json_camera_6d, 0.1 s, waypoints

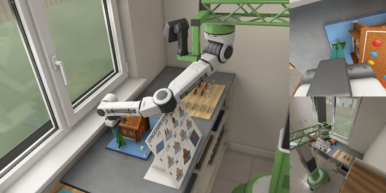R -164 219 1525, 11 85 52, 46 -51 73, 5. Base. Camera 1052, -11 -85 -52
{"arm": {"position": [-0.164, 0.219, 1.525], "rotation": [-0.883, -0.154, 0.443, 0.455, -0.507, 0.732], "gripper": 0.005}, "base": [0.000, 0.000, 0.000]}

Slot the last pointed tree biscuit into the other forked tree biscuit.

{"arm": {"position": [-0.163, 0.223, 1.529], "rotation": [-0.878, -0.161, 0.451, 0.467, -0.500, 0.730], "gripper": 0.000}, "base": [-0.001, 0.000, 0.000]}
